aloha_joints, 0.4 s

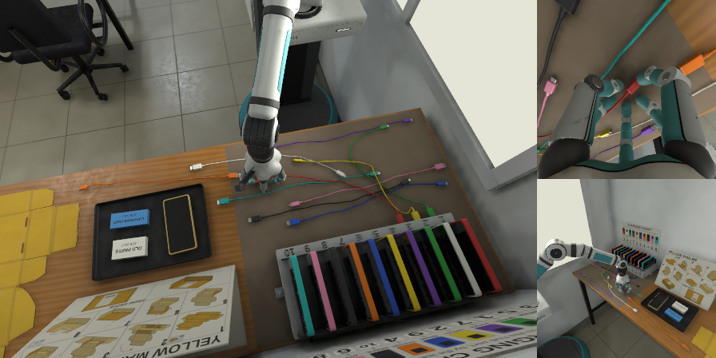R joints 24 44 77 0 58 168, 652 -256 837, 1 0 -100, -98 20 -1, 30, tips 0 -22 147, 35 -11 146, 14 19 147, -14 19 147, -25 -8 146. Torso joints 574. Base. Camera 977 -294 1599, -38 6 -92, 20 98 -2
[0.411, 0.776, 1.339, 0.008, 1.013, 2.928, 0.19, 0.000, -0.022, 0.147, 0.035, -0.011, 0.146, 0.014, 0.019, 0.147, -0.014, 0.019, 0.147, -0.025, -0.008, 0.146, 0.574, 0.000, 0.000, 0.000]

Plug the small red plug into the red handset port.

[0.404, 0.780, 1.345, -0.002, 1.010, 2.925, 0.10, 0.000, -0.014, 0.147, 0.036, -0.012, 0.147, 0.010, 0.013, 0.147, -0.009, 0.013, 0.147, -0.019, -0.006, 0.146, 0.574, 0.000, 0.000, 0.000]
